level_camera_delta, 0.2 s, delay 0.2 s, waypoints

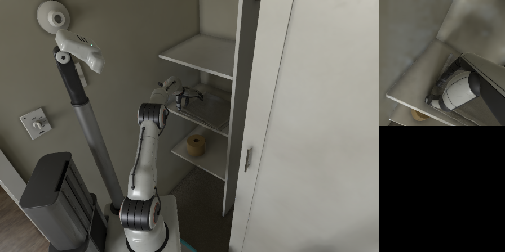R -65 920 1322, -5 99 14, 63 -8 78, 86, tips 40 27 178, 29 81 178, 6 186 169, -22 186 157, -45 156 140. Camera 1798, -3 64 77, 100 4 0

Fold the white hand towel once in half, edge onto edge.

R501502500499500500478t485524497i501501500m500500500r500499500l499503498
